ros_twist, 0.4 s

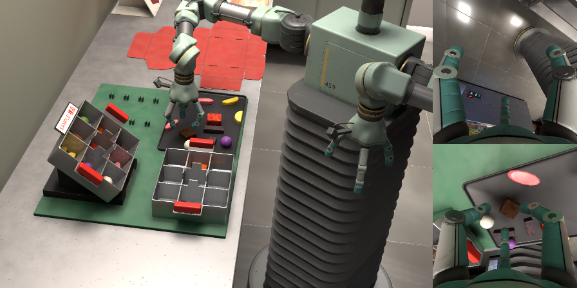R 322 -419 81, 0 0 -100, -98 21 0, 57, tips 0 -36 147, 32 18 147, -31 18 147. L 418 233 311, 0 0 -100, 0 -100 0, 142, tips 0 82 147, 71 -41 147, -71 -41 147. Base. Camera 1588 746 1259, -63 -51 -59, -65 76 4

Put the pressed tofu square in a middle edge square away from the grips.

right_twist: {linear: {x: 0.002, y: 0.002, z: -0.084}, angular: {x: 0.00, y: 0.00, z: 0.00}}
right_gripper: {position: 0.056}
right_thumb: {thumb_x: 0.000, thumb_y: 0.000, thumb_z: 0.000}
right_index: {index_x: 0.000, index_y: 0.000, index_z: 0.000}
right_middle: {middle_x: 0.000, middle_y: 0.000, middle_z: 0.000}
left_twist: {linear: {x: 0.000, y: 0.000, z: 0.000}, angular: {x: 0.00, y: 0.00, z: 0.00}}
left_gripper: {position: 0.142}
left_thumb: {thumb_x: 0.000, thumb_y: 0.000, thumb_z: 0.000}
left_index: {index_x: 0.000, index_y: 0.000, index_z: 0.000}
left_middle: {middle_x: 0.000, middle_y: 0.000, middle_z: 0.000}
cmd_vel: {linear: {x: 0.000, y: 0.000}, angular: {z: 0.000}}
